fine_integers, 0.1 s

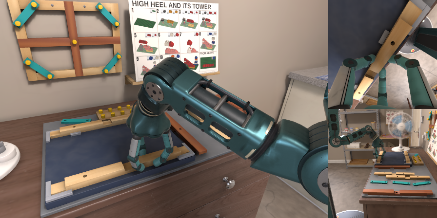R 376 -1 46, 3 1 -100, -91 42 -2, 32, tips 0 -27 153, 20 11 152, -20 12 153. Base. Camera 102 296 386, 55 -71 -44, -78 -62 3
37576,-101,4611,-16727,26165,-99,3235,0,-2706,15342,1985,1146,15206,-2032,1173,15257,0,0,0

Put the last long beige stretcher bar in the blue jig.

37528,-104,4673,-16754,26181,-112,1735,0,-469,14325,675,385,14599,-903,522,14773,0,0,-5
